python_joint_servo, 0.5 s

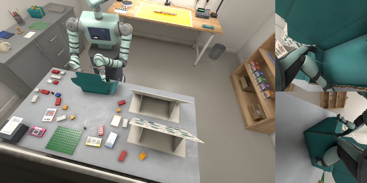R joints 20 14 -16 115 54 -80 -48, 499 -89 831, 68 -5 -73, 8 100 0, 16, tips 12 27 103, 18 57 105, 4 54 105. L joints 35 2 -30 111 39 -149 116, 474 75 860, 2 1 -100, -89 -46 -3, 81, tips 11 31 89, 18 -110 90, 4 -110 91. Torso joints 220. Base. Camera 1166 348 1741, -57 3 -82, -5 100 7
right.servo_j([0.347, 0.240, -0.277, 2.014, 0.935, -1.389, -0.837])
right.gripper.move(0.016)
right.move_thumb(0.012, 0.027, 0.103)
right.move_index(0.018, 0.057, 0.105)
right.move_middle(0.004, 0.054, 0.105)
left.servo_j([0.618, 0.033, -0.517, 1.935, 0.687, -2.603, 2.022])
left.gripper.move(0.081)
left.move_thumb(0.011, 0.031, 0.089)
left.move_index(0.018, -0.110, 0.090)
left.move_middle(0.004, -0.110, 0.091)
torso.move(0.220)
base.move(0.000, 0.000, 0.000)

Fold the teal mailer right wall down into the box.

right.servo_j([0.350, 0.242, -0.293, 1.976, 0.909, -1.373, -0.859])
right.gripper.move(0.001)
right.move_thumb(0.015, 0.040, 0.099)
right.move_index(0.017, 0.044, 0.102)
right.move_middle(0.004, 0.046, 0.102)
left.servo_j([0.621, 0.032, -0.508, 1.924, 0.694, -2.598, 2.019])
left.move_thumb(0.012, 0.031, 0.089)
left.move_index(0.018, -0.110, 0.089)
left.move_middle(0.001, -0.108, 0.092)
